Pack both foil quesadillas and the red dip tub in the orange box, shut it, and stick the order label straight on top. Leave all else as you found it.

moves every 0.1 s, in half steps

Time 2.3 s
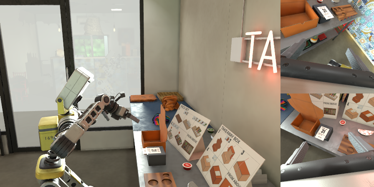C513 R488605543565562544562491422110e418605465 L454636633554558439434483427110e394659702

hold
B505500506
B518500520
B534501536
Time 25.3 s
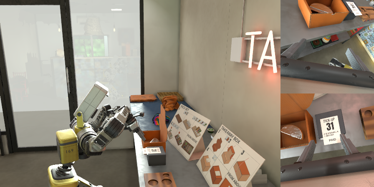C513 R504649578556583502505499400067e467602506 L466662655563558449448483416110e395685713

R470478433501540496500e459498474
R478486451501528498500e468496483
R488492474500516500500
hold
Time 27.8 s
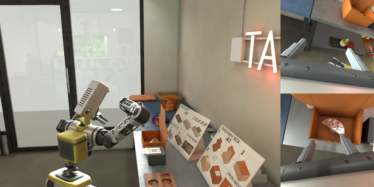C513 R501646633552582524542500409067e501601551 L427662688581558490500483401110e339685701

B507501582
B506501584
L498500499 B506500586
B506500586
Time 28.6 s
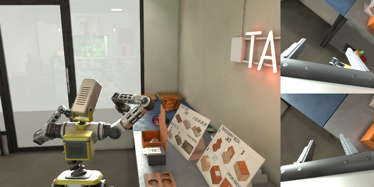C513 R474646682536582545579500439067e512601613 L383662695577558528545483412110e297685664

B506500580
B505501577
B506501574
B506500571
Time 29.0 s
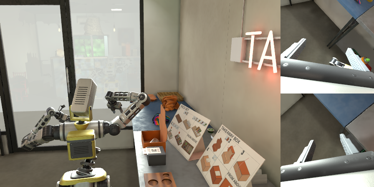C513 R454646699524582552591500459067e506601641 L362662692568558545564483425110e286685641

B505500567
L502500501 B504500562
B504500557
B504500552
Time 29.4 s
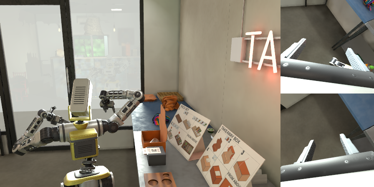C513 R432646711513582556598500479067e497601663 L344662684557558558578483440110e281685621

B504500547
B503500541
B503500534
B502500528
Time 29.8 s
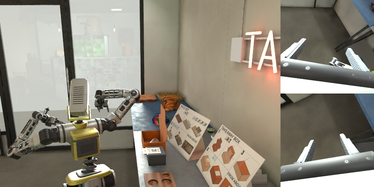C513 R421646715507582557599500489067e489601676 L336662679551558564584483449110e279685607

B502500522
R503500499 L502500501 B501500515
R503500499500502500500 B500500508
B501500501
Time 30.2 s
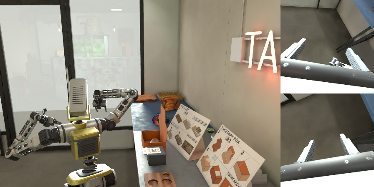C513 R416646716504582558600500493067e486602681 L333662677547558566587483453110e279685602

B506500493
B513500485
B520500476
B527500468
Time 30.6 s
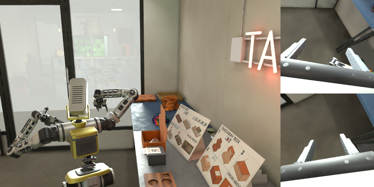C513 R418646720507582557599500488067e486601681 L333662685551558564584483448110e277685611

R502500501 L501500503 B533499460
B539498452
B545498445
B550497439
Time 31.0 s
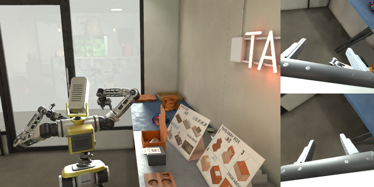C513 R427646732516582556596500473067e488602683 L337662710560558555575483436110e271685643

B555497434
B559496429
R502500501 B562496424
B564495421
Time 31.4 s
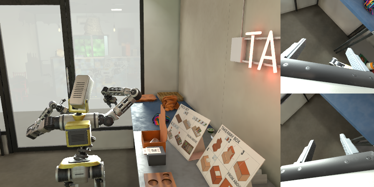C513 R440646744526582552590500456067e491602685 L348662740569558543562483423110e270685692

L502500501 B566495419
B568495418
B569495417
B568494417
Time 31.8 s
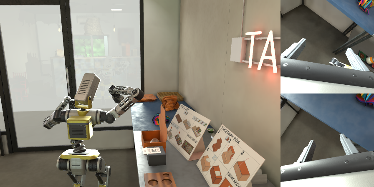C513 R463646758539582543574500433067e495602686 L373662779578558523539483409110e282685747

B567494418
B565495420
B563496423
B560496427
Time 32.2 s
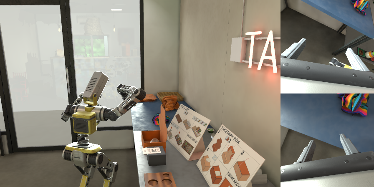C513 R482646763547582534558500419067e499602687 L399662803581558506519483403110e307685796

B556497432
B551497437
B546497443
R500500500 B541498450
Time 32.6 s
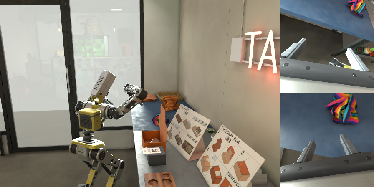C513 R502646765553582523540500408067e502602686 L429662821581558488498483401110e335685831

L498500499 B535499457
B529499465
B522499473
R500500500 B515500482
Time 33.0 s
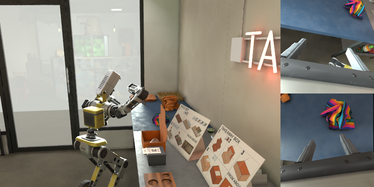C513 R512646764555582518531500405067e504602686 L444662827579558481489483402110e354685848

B508501491
R497498501
hold
hold
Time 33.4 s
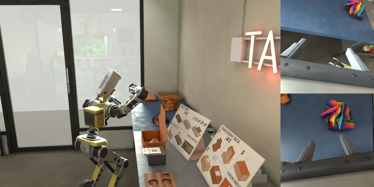C513 R512646764555582517530500405067e504601687 L445662827579558480488483402110e356685850

hold
L499500502
hold
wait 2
R500504500 L500504500
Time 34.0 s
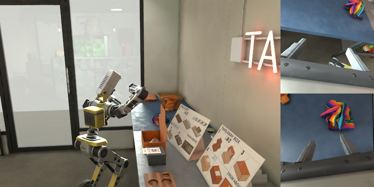C513 R512646765555582517530500405067e504601687 L445662828579558480488483402110e356685850

R500518500e500518500 L500518500e500518500
R500534500e500536500 L500532500e502534501
R500538500e500542500 L500540500e504540501
R500530500e498534499 L500530500e502532501
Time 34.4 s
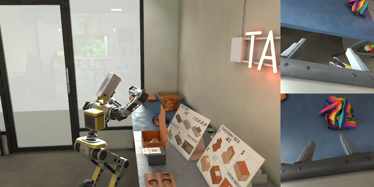C513 R512653765555582517530500405067e504607687 L445669828579558480488483402110e356691850

R500516500e498518499 L500516500
hold
hold
R500502500
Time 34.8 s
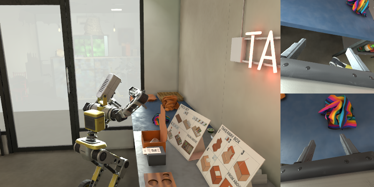C513 R512654765555582517530500405067e504610686 L445670828579558480488483402110e356693850

hold
hold
B505500497
B515500489
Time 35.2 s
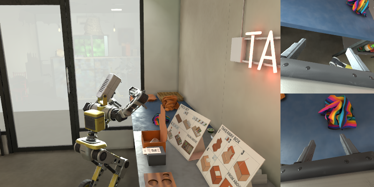C513 R513654765555582517529500404067e504610687 L446670828579558480487483402110e357693851

B528499480
B540499472
B550499466
L502502501 B558498460
